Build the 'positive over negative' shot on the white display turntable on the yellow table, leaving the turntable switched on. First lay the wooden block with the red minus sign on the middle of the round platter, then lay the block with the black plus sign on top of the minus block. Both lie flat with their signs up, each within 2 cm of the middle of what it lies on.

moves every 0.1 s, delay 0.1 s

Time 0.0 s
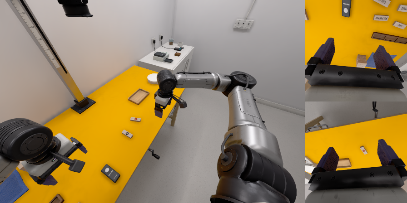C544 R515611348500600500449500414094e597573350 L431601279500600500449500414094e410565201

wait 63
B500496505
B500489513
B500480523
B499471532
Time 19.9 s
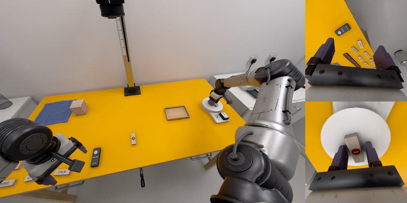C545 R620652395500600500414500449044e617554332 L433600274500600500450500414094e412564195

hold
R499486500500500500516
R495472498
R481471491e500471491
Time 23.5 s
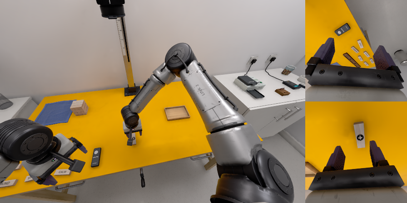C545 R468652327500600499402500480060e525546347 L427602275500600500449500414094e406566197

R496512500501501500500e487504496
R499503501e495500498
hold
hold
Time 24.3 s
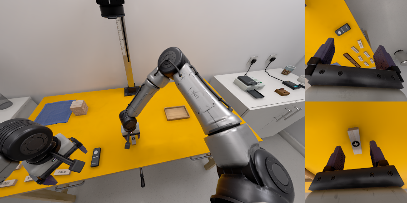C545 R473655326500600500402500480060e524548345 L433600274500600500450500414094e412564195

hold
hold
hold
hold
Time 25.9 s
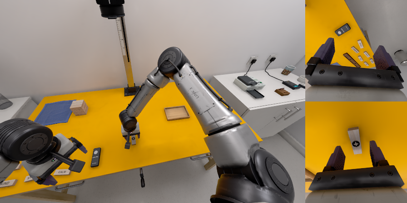C545 R473655326500600500402500480060e524548345 L433600274500600500450500414094e412564195

hold
hold
hold
hold
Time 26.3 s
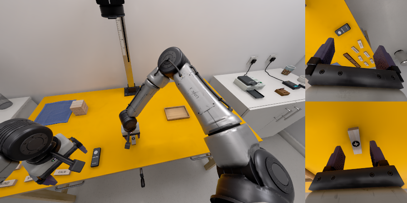C545 R473655326500600500402500480060e524548345 L433600274500600500450500414094e412564195

hold
hold
hold
hold
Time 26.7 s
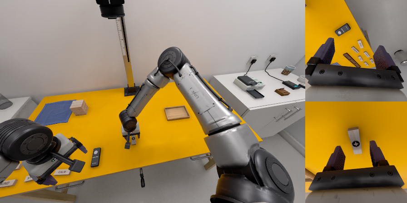C545 R473655326500600500402500480060e524548345 L433600274500600500450500414094e412564195

hold
hold
hold
hold
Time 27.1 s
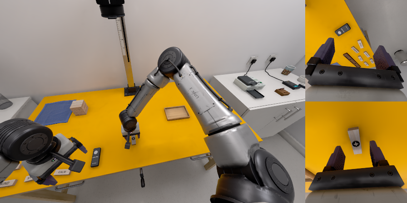C545 R473655326500600500402500480060e524548345 L433600274500600500450500414094e412564195

hold
hold
hold
hold
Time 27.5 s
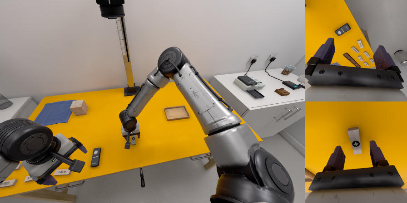C545 R473655326500600500402500480060e524548345 L433600274500600500450500414094e412564195

hold
hold
hold
hold
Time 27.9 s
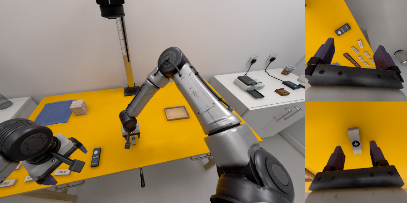C545 R473655326500600500402500480060e524548345 L433600274500600500450500414094e412564195

hold
hold
hold
hold
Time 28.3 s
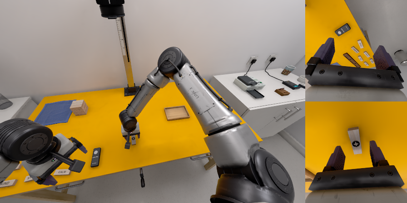C545 R473655326500600500402500480060e524548345 L433600274500600500450500414094e412564195

hold
hold
hold
hold
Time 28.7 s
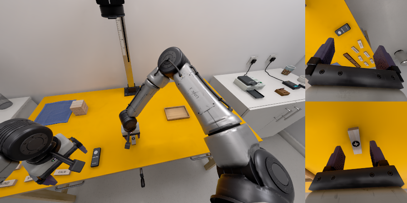C545 R473655326500600500402500480060e524548345 L433600274500600500450500414094e412564195

hold
hold
hold
hold
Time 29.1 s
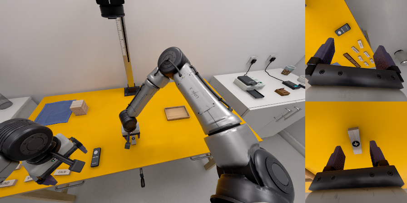C545 R473655326500600500402500480060e524548345 L433600274500600500450500414094e412564195

hold
hold
hold
hold
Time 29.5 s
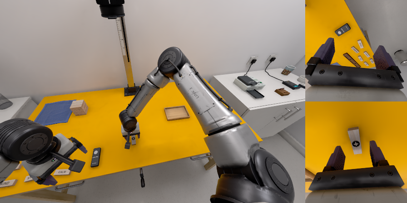C545 R473655326500600500402500480060e524548345 L433600274500600500450500414094e412564195

hold
hold
hold
hold
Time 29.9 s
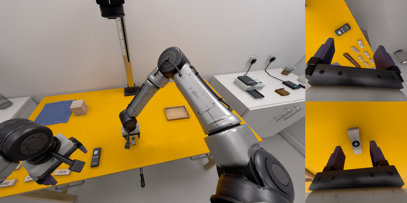C545 R473655326500600500402500480060e524548345 L433600274500600500450500414094e412564195

hold
hold
hold
hold
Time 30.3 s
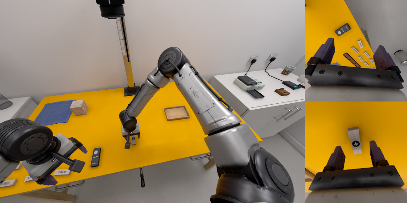C545 R473655326500600500402500480060e524548345 L433600274500600500450500414094e412564195

hold
hold
hold
hold
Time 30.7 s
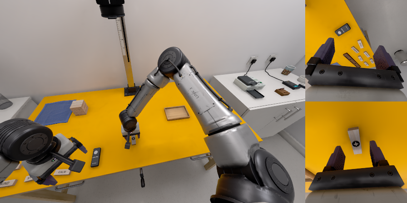C545 R473655326500600500402500480060e524548345 L433600274500600500450500414094e412564195

hold
hold
hold
hold
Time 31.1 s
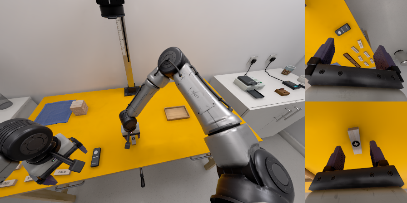C545 R473655326500600500402500480060e524548345 L433600274500600500450500414094e412564195

hold
hold
hold
hold
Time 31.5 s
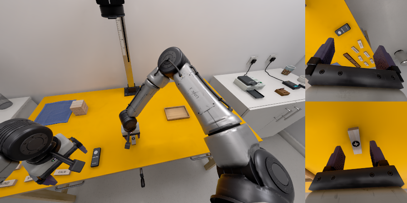C545 R473655326500600500402500480060e524548345 L433600274500600500450500414094e412564195

hold
hold
hold
hold
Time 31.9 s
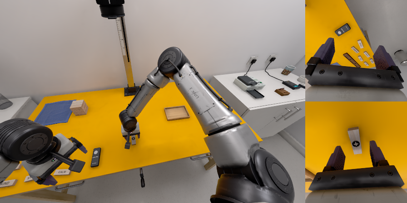C545 R473655326500600500402500480060e524548345 L433600274500600500450500414094e412564195

hold
hold
hold
hold
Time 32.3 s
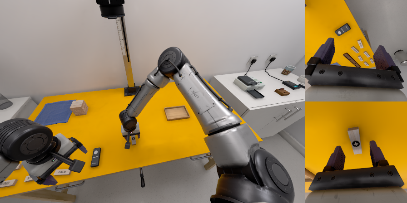C545 R473655326500600500402500480060e524548345 L433600274500600500450500414094e412564195

hold
hold
hold
hold
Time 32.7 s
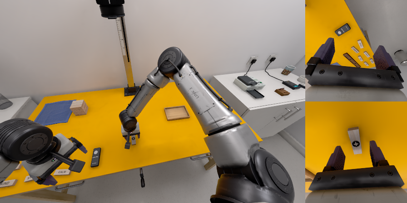C545 R473655326500600500402500480060e524548345 L433600274500600500450500414094e412564195

hold
hold
hold
hold
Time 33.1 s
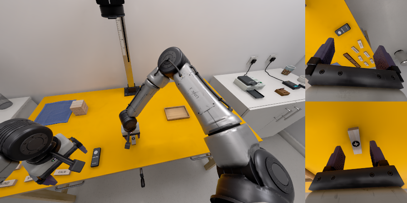C545 R473655326500600500402500480060e524548345 L433600274500600500450500414094e412564195

hold
hold
hold
hold
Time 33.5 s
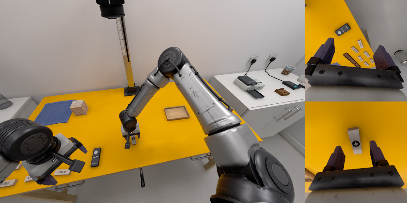C545 R473655326500600500402500480060e524548345 L433600274500600500450500414094e412564195

hold
hold
hold
hold
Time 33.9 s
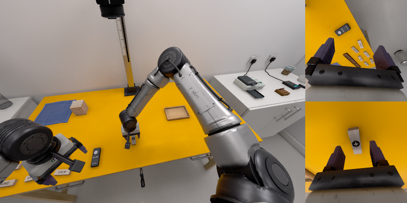C545 R473655326500600500402500480060e524548345 L433600274500600500450500414094e412564195

hold
hold
hold
hold
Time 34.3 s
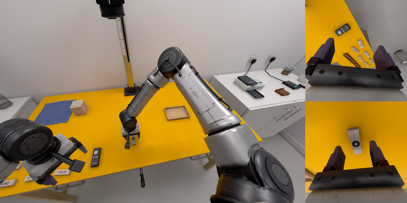C545 R473655326500600500402500480060e524548345 L433600274500600500450500414094e412564195

hold
hold
hold
hold
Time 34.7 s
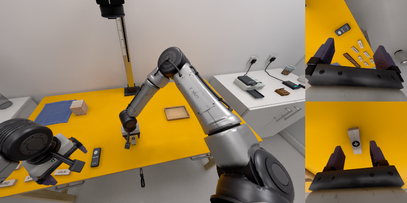C545 R473655326500600500402500480060e524548345 L433600274500600500450500414094e412564195

hold
hold
hold
hold
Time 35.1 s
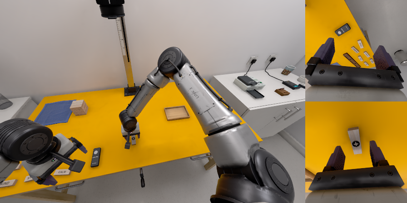C545 R473655326500600500402500480060e524548345 L433600274500600500450500414094e412564195

hold
hold
R500504500e501505501 L500504500e500504500
R500512500e501512501 L500511500e500511500
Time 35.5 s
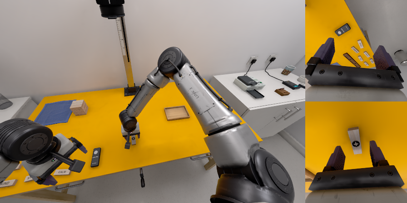C545 R473655326500600500402500480060e524548345 L433600274500600500450500414094e412564195

R500518500e500518500 L500518500e500518500
R500519500e501518500 L500519499e500520500
R500513500e501514500 L500514500e500514500
Re501506500
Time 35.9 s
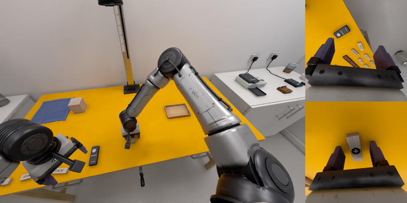C544 R467657329500600500402500479060e518549349 L428603277500600500451500413094e408566198

hold
hold
hold
hold
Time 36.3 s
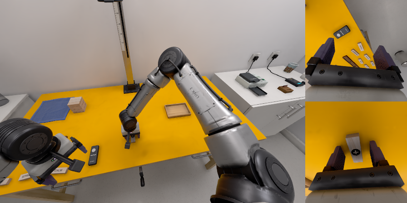C545 R468656330500600500402500480060e519550349 L428602278500600500450500414094e408566199

R500501500500500500460
R500501500500500500460
R500500500500500500460
hold
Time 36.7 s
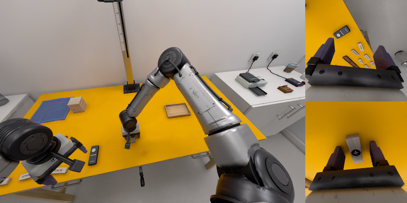C545 R469658329500600500402500481060e520551348 L429604277500600500449500414094e408568199

hold
R500500500500500500463
hold
hold
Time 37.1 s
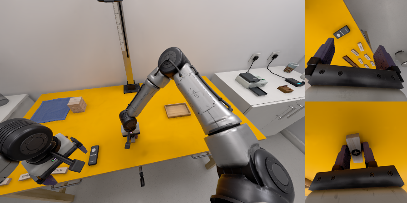C545 R469658329500600500402500481028e520551348 L429604277500600500449500414094e408568199

hold
hold
hold
hold
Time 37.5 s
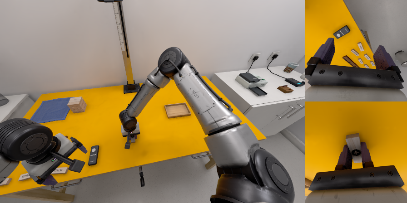C545 R469658329500600500402500481024e520551348 L429604277500600500449500414094e408568199

hold
R501485500
R503469501
R510457506
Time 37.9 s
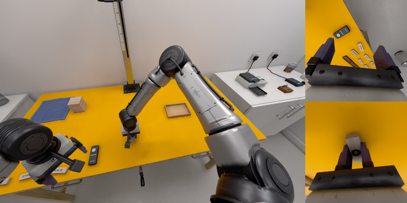C545 R470651329500600500402500480024e522547348 L430600276500600500450500413094e410564198

R519455511
R531461516
R540471520
R546482523
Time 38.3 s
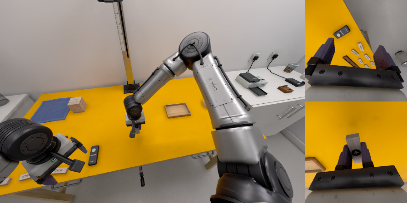C545 R478633337500600500402500480024e537536352 L429599279500600500450500414094e408563201

R549490524
R550497525
R550500525
R545501522
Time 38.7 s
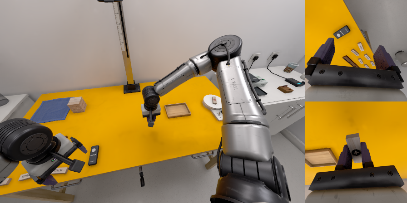C545 R498631345500600500402500480024e565541353 L428602278500600500450500414094e408566199

R539501519e551524493
R535502518500500500500e536504489
R537501519e525480484
R541500522e518471482 L500500500
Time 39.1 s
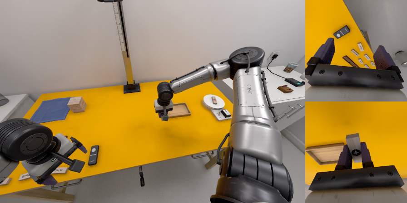C545 R515633352499600499402499480024e587551348 L429604277500600500449500414094e408568199

R546500523
R549501524
R550500525
R551500525
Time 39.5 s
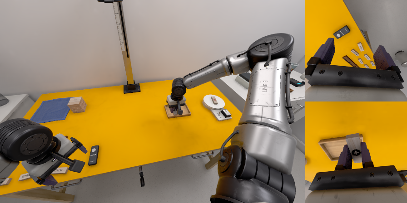C545 R535633362499600500402499481024e596539340 L429604277500600500449500414094e408568199

R551500525500500499500
R550500525
R550500525
R550501525
